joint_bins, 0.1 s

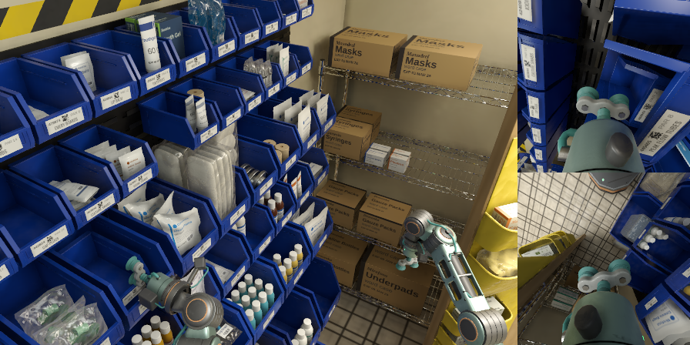R joints 154 6 7 48 -27 -108 30, 555 -246 1203, 0 0 -100, 0 100 0, 40. L joints 161 33 119 30 56 66 -31, 392 590 1568, 69 71 9, 8 5 -100, 40. Torso joints 462. Camera -276 464 2235, 81 -19 -55, -23 -97 -1

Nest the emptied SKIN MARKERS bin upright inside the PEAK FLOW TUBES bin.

128 128 128 128 128 128 128 255 130 125 132 134 143 140 140 255 128
